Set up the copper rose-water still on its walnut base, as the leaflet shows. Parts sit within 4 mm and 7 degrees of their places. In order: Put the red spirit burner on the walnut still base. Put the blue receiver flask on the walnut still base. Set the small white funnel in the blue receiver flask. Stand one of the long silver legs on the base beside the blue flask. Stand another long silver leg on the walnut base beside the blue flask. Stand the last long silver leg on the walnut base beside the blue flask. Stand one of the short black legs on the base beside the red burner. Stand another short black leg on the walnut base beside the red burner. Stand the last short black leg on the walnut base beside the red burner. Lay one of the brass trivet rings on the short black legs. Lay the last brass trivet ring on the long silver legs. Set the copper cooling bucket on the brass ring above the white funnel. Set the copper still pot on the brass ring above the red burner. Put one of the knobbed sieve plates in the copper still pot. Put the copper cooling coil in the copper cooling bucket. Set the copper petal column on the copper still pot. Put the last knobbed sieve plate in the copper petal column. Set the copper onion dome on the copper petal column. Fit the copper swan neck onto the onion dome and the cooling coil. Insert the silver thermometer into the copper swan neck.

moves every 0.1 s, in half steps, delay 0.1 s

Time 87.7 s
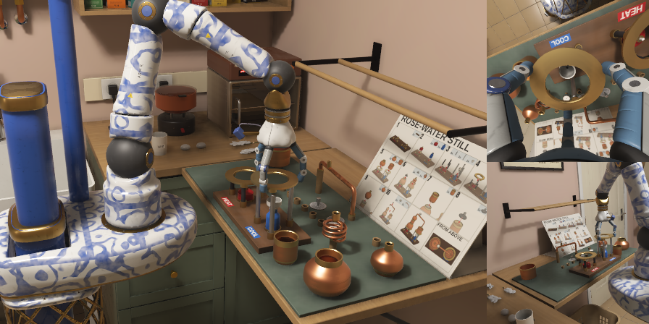C523 R524633548501600500546499589110t500436647i555532647m446531647e450539566

R502508499500498500500
R504514499
R504518499
R502518499
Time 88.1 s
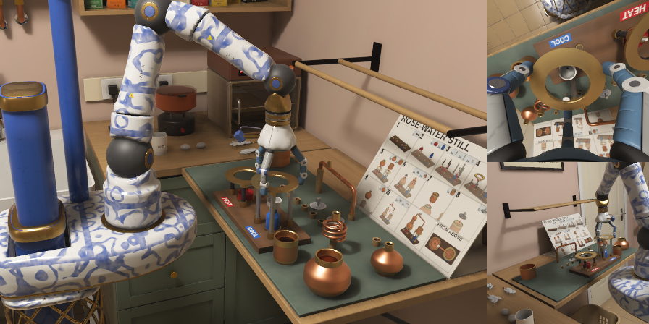C523 R524636548501600500545499589110t500436647i554532647m446531647e452539567

hold
R500502500
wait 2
Rt500517500i478488499m523487499
R500498500t500506501i492496501m508496501
Rt500499500i501500500m499500500
Rt500499500i501501500m499500500
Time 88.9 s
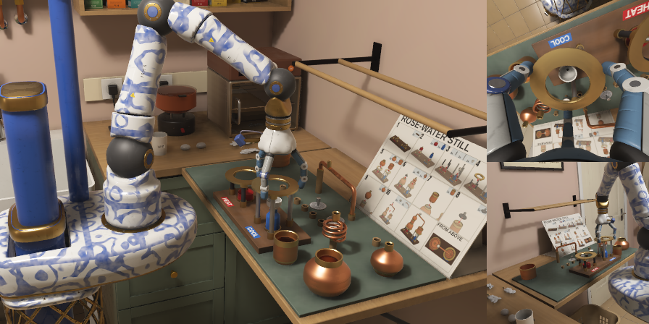C523 R525638548501600500545499589113t500435647i556533647m445532647e453540568

Rt500498500i501501500m499501500
R500498500t500498500i501501500m499501500
R500490500t500494500i505503500m495503500
R500482500t500493500i508504500m493504500
R500480500i506503500
R500482500
